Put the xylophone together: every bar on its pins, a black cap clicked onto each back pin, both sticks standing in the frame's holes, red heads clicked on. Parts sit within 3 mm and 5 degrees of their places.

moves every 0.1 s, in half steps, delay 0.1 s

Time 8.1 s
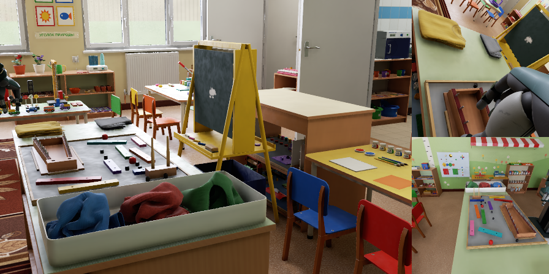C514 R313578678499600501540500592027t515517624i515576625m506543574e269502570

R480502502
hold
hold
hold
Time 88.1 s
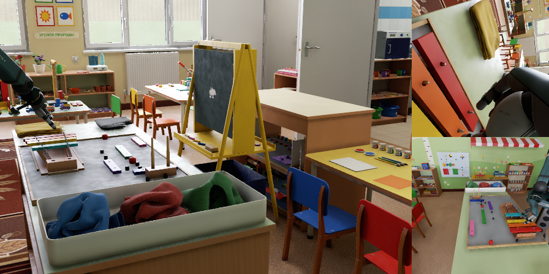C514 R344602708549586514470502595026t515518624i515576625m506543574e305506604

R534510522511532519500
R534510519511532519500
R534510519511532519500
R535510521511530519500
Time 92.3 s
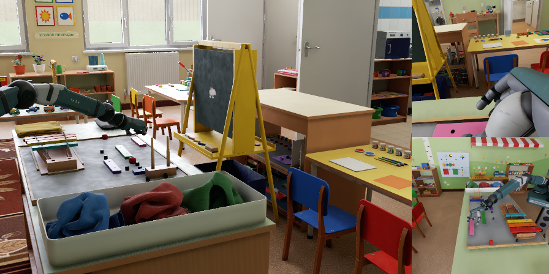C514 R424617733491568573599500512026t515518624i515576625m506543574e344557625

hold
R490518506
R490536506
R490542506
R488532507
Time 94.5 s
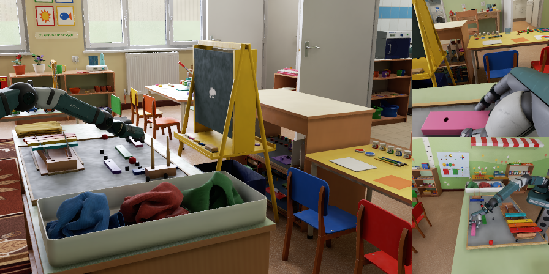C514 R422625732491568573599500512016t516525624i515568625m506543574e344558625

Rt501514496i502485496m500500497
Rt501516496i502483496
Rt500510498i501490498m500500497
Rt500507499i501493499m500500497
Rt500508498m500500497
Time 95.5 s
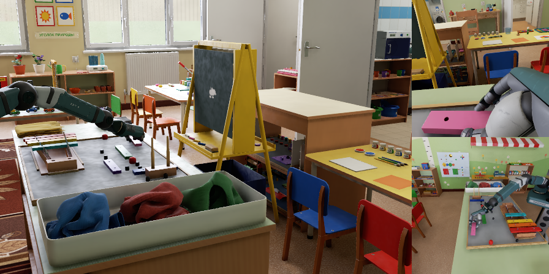C514 R422621732491568573599500512015t516525624i515567625m507543566e343556625

R488412507
R488404507m500501498
R488402507
R488404507
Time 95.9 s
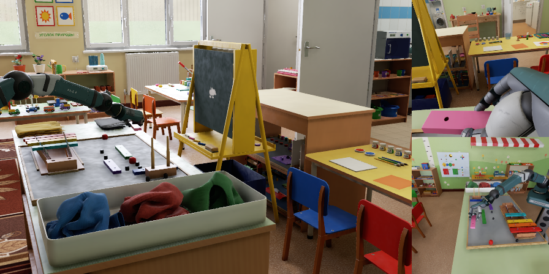C514 R422602732491568573599500512015t516525624i515567625m507544563e341546622

R488410507497500499500
R488428507
R488452507
R488476507
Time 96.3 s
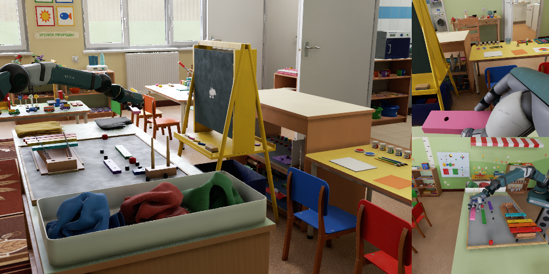C514 R422586732491569572599500512015t516525624i515567625m507544563e340542621

hold
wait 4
R486502508
hold
hold
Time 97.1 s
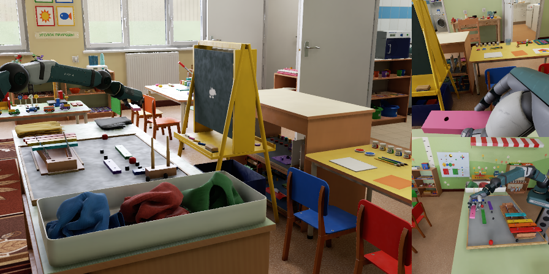C514 R422586732491569572599500512015t516525624i515567625m507544563e340542621

hold
B500500498
B500500490
B500500479
R490502503 B500500467
B500500456
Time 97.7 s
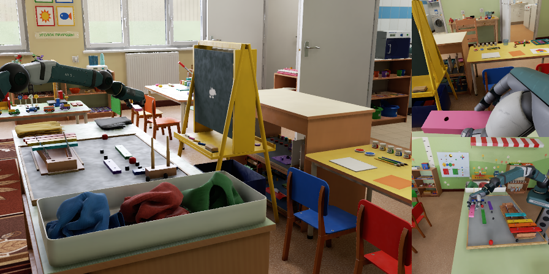C514 R428586727494569572600500509015t516525624i515567625m507544563e343542618

B500500446
R490500506 B500500438
B500500431
R491500508502502499500 B500500425
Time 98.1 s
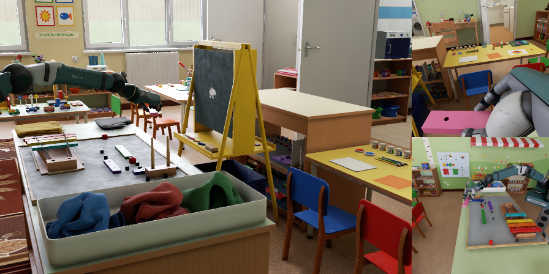C514 R452586701505569572600500493015t516525624i515567625m507544563e351542606

B500500420
R491502508 B500500417
B500500415
B500500415
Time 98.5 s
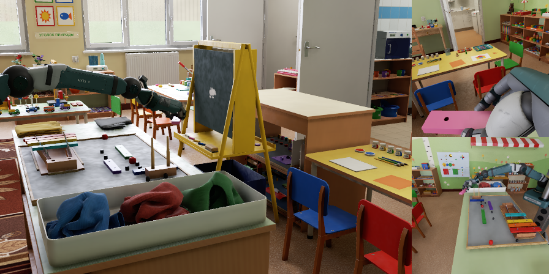C514 R478586657522568570595500470015t516525624i515567625m507544563e358541587

B500500417
B500500421
B500500426
R494500513 B500499432
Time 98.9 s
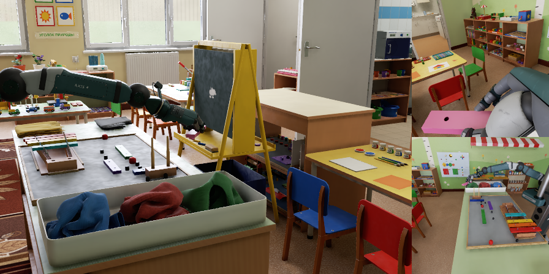C514 R494586608537568563586500449015t516525624i515567625m507544563e361541568

B500499440
R495500515 B500499448
B500499458
R496502516 B500499469
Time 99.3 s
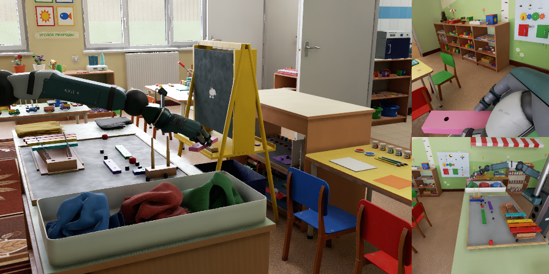C514 R498586572547568556576500435015t516525624i515567625m507544563e361541555

B500499481
R496502516 B500499492
R496500516
hold
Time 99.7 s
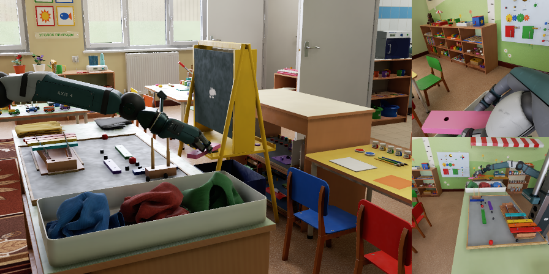C514 R498586562550568554573500432015t516525624i515567625m507544563e360541553

hold
hold
B500500500
B497500500
B493500500
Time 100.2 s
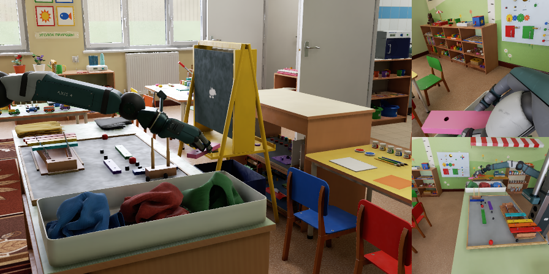C514 R498586562550568554573500432015t516525624i515567625m507544563e360541553

B487500499
B481500498
B475500497
B471500496
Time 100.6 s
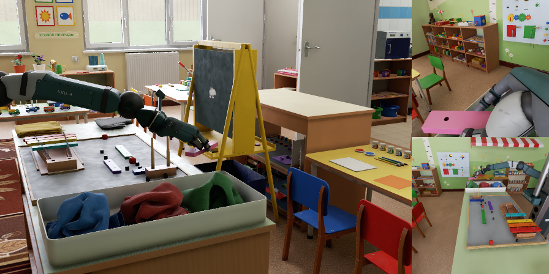C514 R496586569549568554574500432015t516525624i515567625m507544563e357541560

B466500496
B460500496
B455501497
B450501495
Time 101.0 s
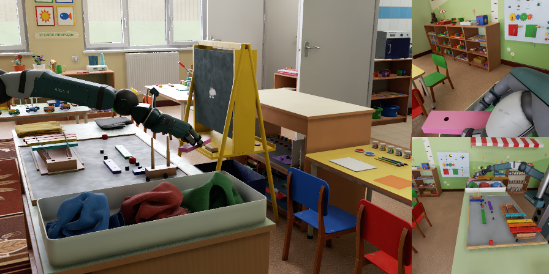C514 R490586582549568554574500433015t516525624i515567625m507544563e351541574

B446501496
B442501499
B439501500
B435501501
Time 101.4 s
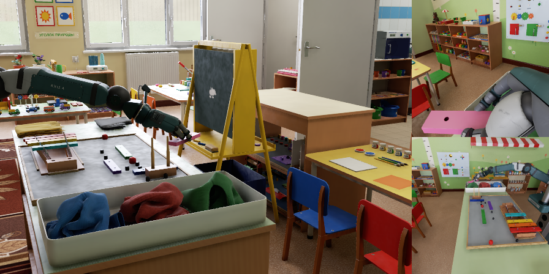C514 R480586601550568553573500432015t516525624i515567625m507544563e340541594

B432500502
B430500502
B427500501
B425500500
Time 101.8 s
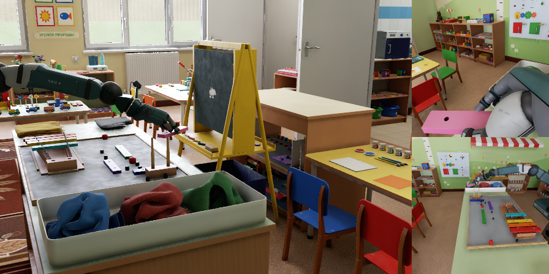C514 R469586628550569553573500432015t516525624i515567625m507544563e328540619

B421500502
B422500502
B422500499
B421500499
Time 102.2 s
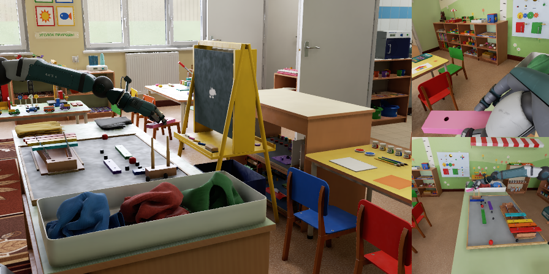C514 R455586659550569552572499431015t516525624i515567625m507544563e314539648

B420500499
B421501499
B422500499
B423500500
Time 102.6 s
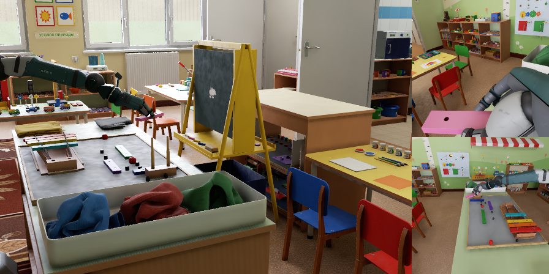C514 R441586688551569552572499431015t516525624i515567625m507544563e300539678

B424500500
Rt501509498m500501500 B425500499
B427500499
B430500501
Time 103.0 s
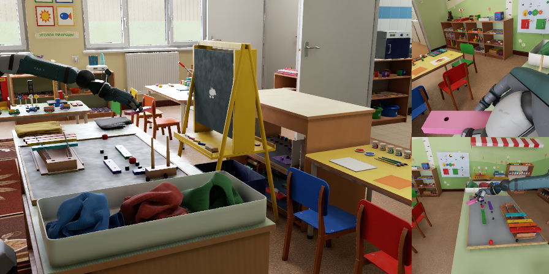C514 R427585713550568553573500431015t516526624i515567625m507545563e287540706

R489494497 B434500500
Rt500508498 B438501499
B441500500
B445500503
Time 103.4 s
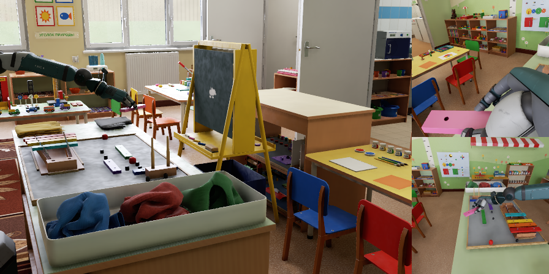C514 R417585735550568553572500431015t516526624i515567625m507545563e274536728

B448500503
B453500500
B458500500
B463500500
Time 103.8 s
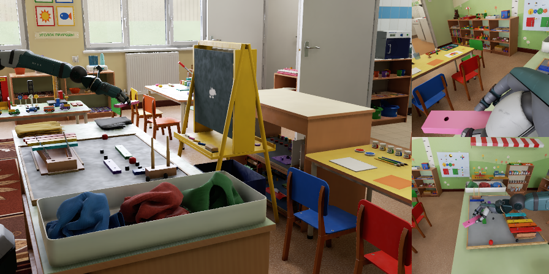C514 R408586755550568553573500432016t516526624i515567625m507545563e266536747

B469500500
B474500500
B479500500
B484500500
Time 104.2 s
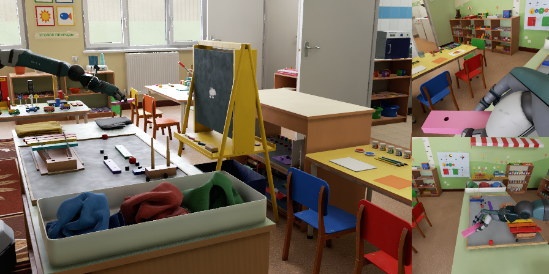C514 R403586767550568553573500432016t516526624i515567625m507545563e261536757

B490500500
hold
hold
hold
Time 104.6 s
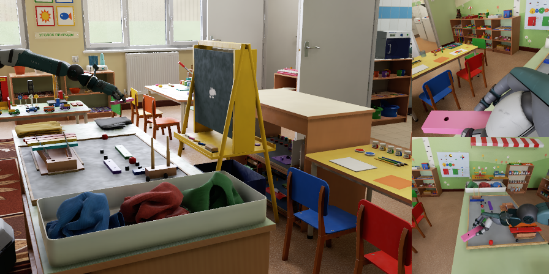C514 R401586770550568553573500432016t516526624i515567625m507545563e260536759

R478506474500504500500
R468510442500508500500
R461512414500512500500
R461514405500514500500
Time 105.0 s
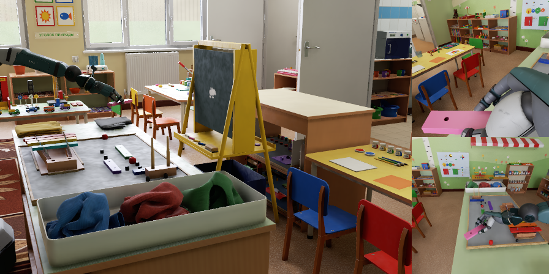C514 R398587762552568551570500429016t516525624i515567625m507545563e257531756

R459516399500514500500
R459514394498514501500
R459514394498514501500
R459516394500516500500
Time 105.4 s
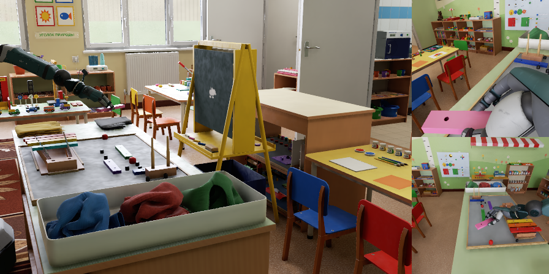C514 R391590741557569545563500422016t516526624i515567625m507545563e253526749

R461514393500516500500
R461514393500516500500
R461514393498514501500
R460514391500514500500
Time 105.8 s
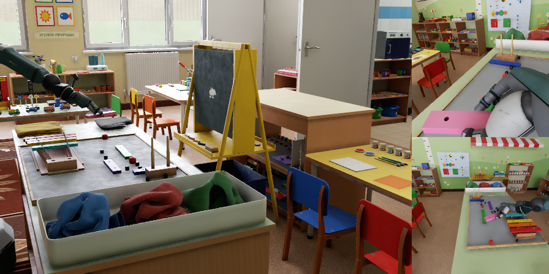C514 R384593720561569539553500415016t516526624i515567625m507545563e250524742

R459514390500516500500
R458516388500516500500
R458514388500516500500
R458514388500514500500
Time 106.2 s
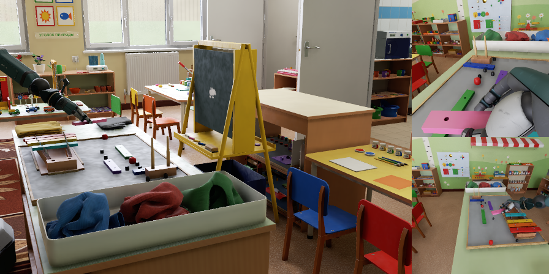C514 R377596698565569531544500410016t516526624i515567625m507545563e248525734

R459514387500514500500
R459516387500514500500
R457516386500514500500
R455514387499514498500
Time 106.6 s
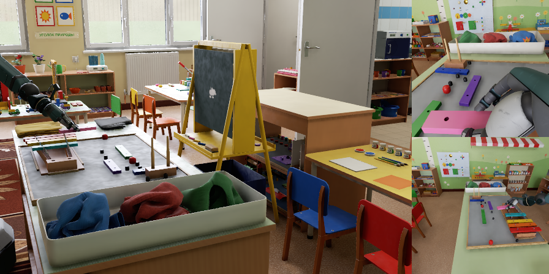C514 R371600677568570524533500406016t516526624i515567625m507545563e247528727

R455514387499514498500
R459518394500512500500
R467524420500510500500
R475530450
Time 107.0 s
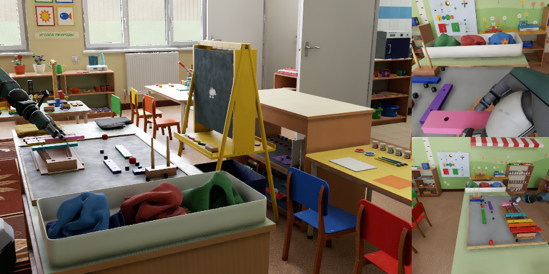C514 R365603657570570517524499403015t516526624i515567625m507545563e246533719

R483522475
hold
hold
hold
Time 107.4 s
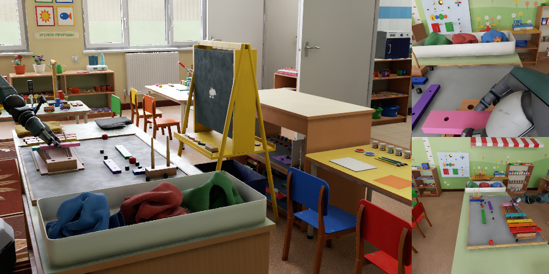C514 R364606653570570515522499402015t516526624i515567625m507545563e247534718

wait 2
R488498491
R486498487
R486498485500500500500
R486498485
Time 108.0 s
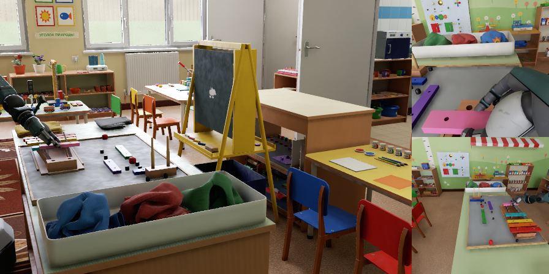C514 R363606652570570515522499402015t516526624i515567625m507545563e246534717

R486498485
hold
R487500489
hold
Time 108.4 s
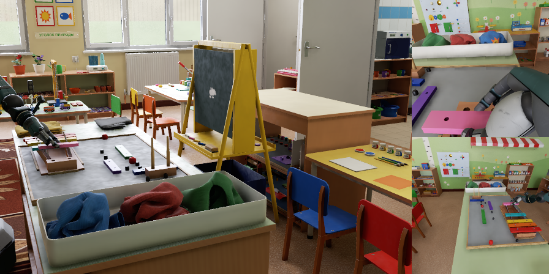C514 R363606651570570514521499402015t516526624i515567625m507545563e246535717

hold
R489502493501500497500
R489508493501500495500
R489514493
R489518493
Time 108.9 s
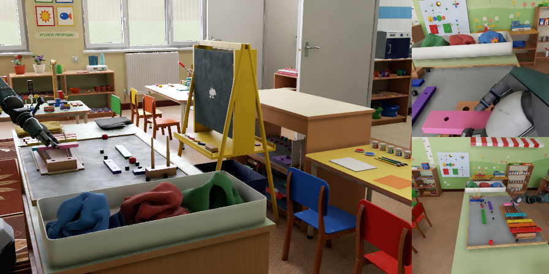C514 R363608651571569514521499402015t516526624i515567625m507545563e247535717

R489520493
R489522493
R489520493
R490518492
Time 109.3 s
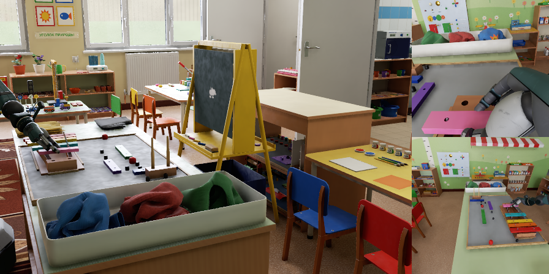C514 R363612651571569514521499402015t516526624i515567625m507545563e247537716

R489512493
hold
R489498493
hold
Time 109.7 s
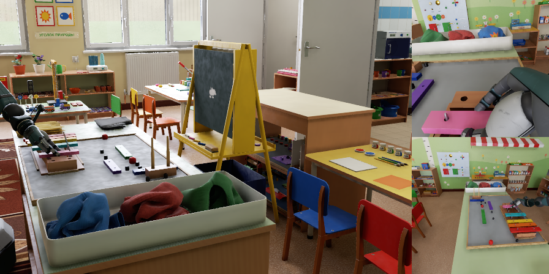C514 R363614651571569514521499402015t516526624i515567625m507545563e248538716

Rt501506499i501495499
R489500493t500502500i500498500
R489502493t500499500i500501500
Rt500497500i500503500
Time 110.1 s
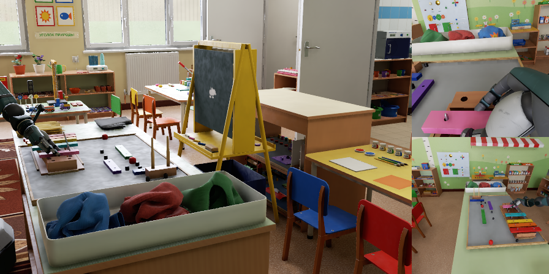C514 R363614651571569514521499402017t516525624i515568625m507545563e248538716

R489496493t500497500i500503500
R489474493
R489454493i500502500m500499504
R489450493m500498507
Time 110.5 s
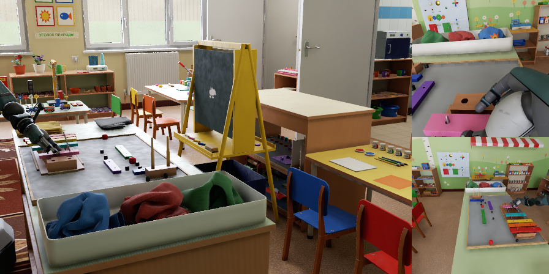C514 R363610651571569514521499402021t515522624i515571625m507545564e247536717

R489462493t500499500m500498507
R490480492i500501500m500500506
R490492492m500500504
Rm500500503
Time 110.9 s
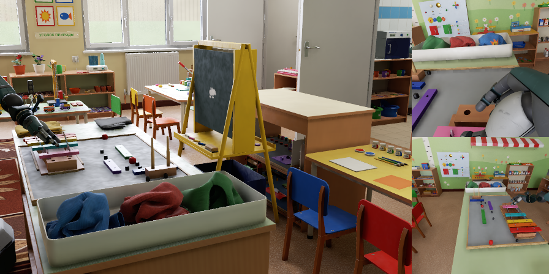C514 R363605651571569514521499402022t515521624i515573625m507543572e246534717

hold
hold
B506500500
B518500500
B532500501
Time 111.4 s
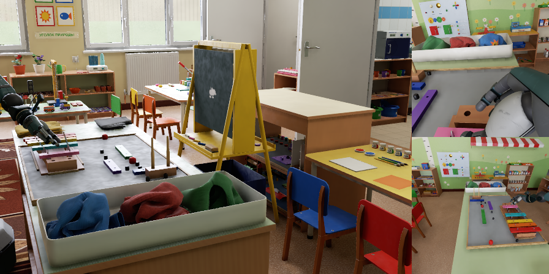C514 R364604649571569514521498402022t515521624i515573625m507543574e247534715

B545500501
B555500501
B562500500
B566500500
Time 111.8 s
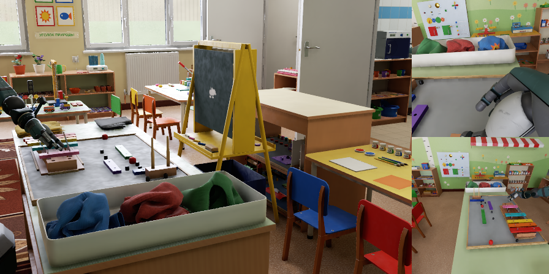C514 R373605630571569514521499402022t515521624i515573625m507543574e256534696

B568500501
B566500501
B561500501
B553500502
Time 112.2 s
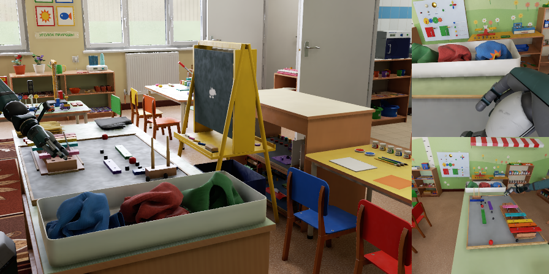C514 R385605606571569514521499402022t515521624i515573625m507543574e268534672

B544500501
B532500500
B519500498
hold
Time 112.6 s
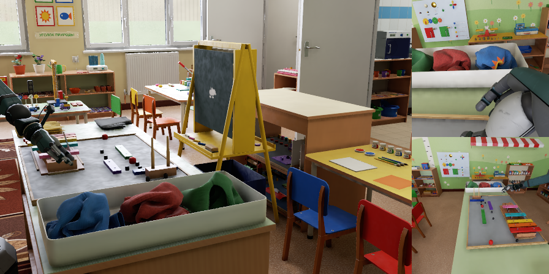C514 R392605595571569515522499402022t515521624i515573625m507543574e274534660

hold
hold
hold
hold
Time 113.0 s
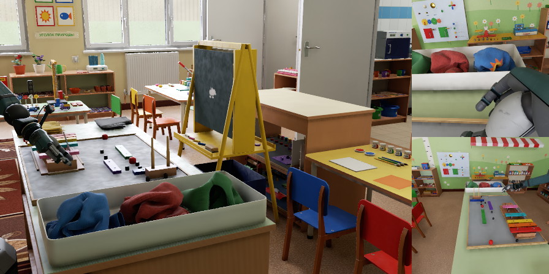C514 R391604594571569515521499402022t515521624i515573625m507543574e275535659

hold
hold
hold
R494502506493492504500t500497500i500503500
R499502514485484511500
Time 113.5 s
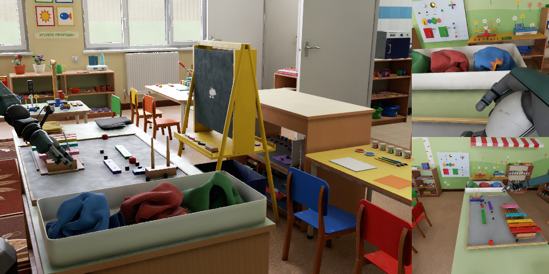C514 R391605594571569515522498402022t515521624i515573625m507543574e275535659

R504504523480478514500
R506504526479476515500
R507504528477476516500
R508504530477474516500
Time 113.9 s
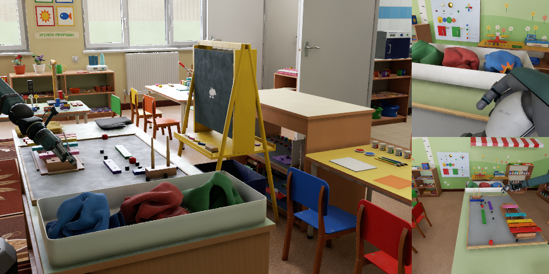C514 R394606600561578514536488408026t515519624i515576625m507543574e276535661

R508506530477474516500
R507506531477474516500
R507504531477474516500
R508504530477474516500
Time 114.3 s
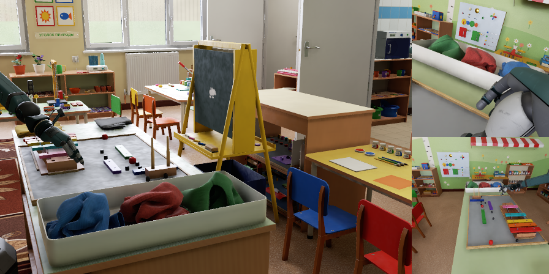C514 R396607607549586510554478419026t515519624i515576625m507543574e278535664

R508506530477474516500
R509506532476474514500
R508506533478474513500
R508506533478474513500
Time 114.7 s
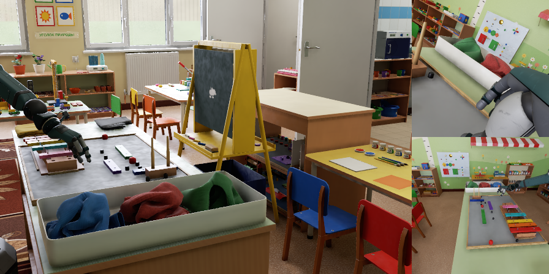C514 R399609613538592502570473434026t515519624i515576625m507543574e280536666

R508506533476474514500
R508506533475472512500
R508506533477474511500
R508508533477474511500
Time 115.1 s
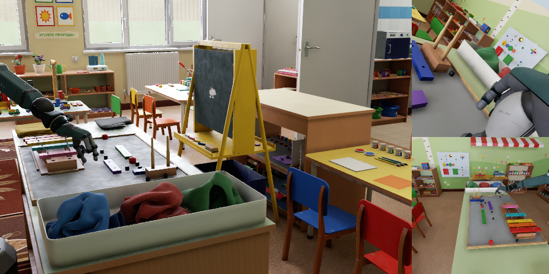C514 R402610620529595492584470454026t515519624i515576625m507543574e282537669

R508508533478474513500
R508508533477472511500
R509506534477472511500
R508506533477472511500
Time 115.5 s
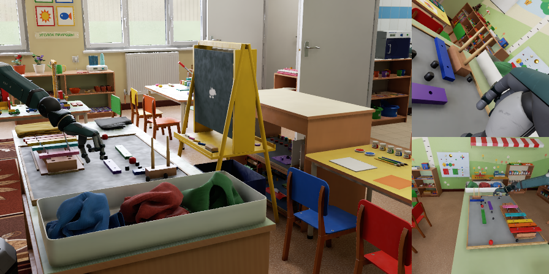C514 R404612627523595481593472475026t515519624i515576625m507543574e284538672

R508506533477472511500
R506508534476472510500
R506508534476472510500
R506508534476472510500
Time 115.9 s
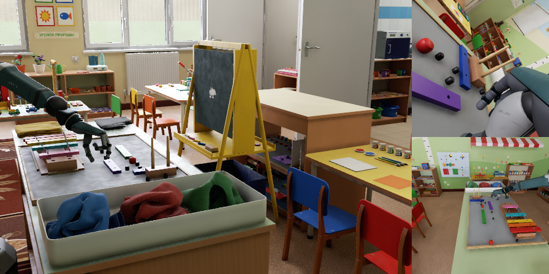C514 R407613633521593468597478498026t515519624i515576625m507543574e285540675

R508508533476472510500
R508508533476472510500
R507508535477472509500
R506508534477474509500
